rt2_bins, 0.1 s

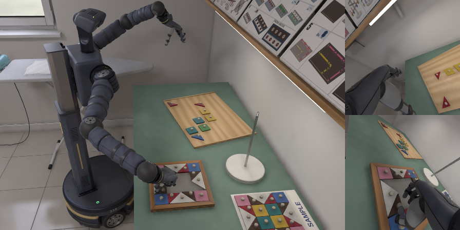R 117 -744 856, 4 2 -100, 93 37 4, 13, tips 17 27 107, 17 66 108, 7 44 67, -10 41 59, -22 40 53. L 538 -91 1218, 0 0 -100, -100 0 0, 96, tips 15 12 123, 21 -106 124, 4 -106 125, -13 -107 122, -28 -104 102. Base. Camera -251 -1422 1740, 42 72 -56, 87 -49 2

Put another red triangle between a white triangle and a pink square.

0 134 138 129 128 128 127 220 128 128 128 128 128 128 128 128 130 128 128 130 128 128 129 128 128 128 128 128 128 0 128 128 128 128 128 128 128 128 128 128 128 128 128 128 128 128 128 128
